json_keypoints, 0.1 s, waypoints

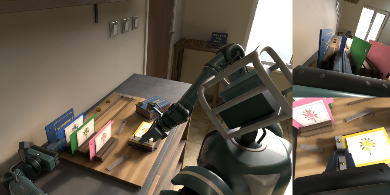R 392 54 58, 59 22 -78, 36 -93 1, 21. L 605 303 65, 35 -94 4, -94 -35 -1, 1. Base. Camera -79 580 625, 59 -66 -47, -73 -68 4
{"right": {"points": [322.1, 27.3, 151.6, 385.0, 72.8, 57.9, 399.7, 34.8, 58.2]}, "left": {"points": [563.1, 415.3, 60.6, 595.3, 299.3, 65.2, 615.1, 306.8, 65.4]}, "base": [0.0, 0.0, 0.000]}

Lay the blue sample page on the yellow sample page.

{"right": {"points": [323.0, 27.6, 149.1, 383.2, 77.6, 54.6, 401.2, 30.2, 54.7]}, "left": {"points": [563.1, 415.3, 94.2, 595.7, 299.5, 99.2, 614.7, 306.6, 99.3]}, "base": [0.3, 0.3, 0.000]}
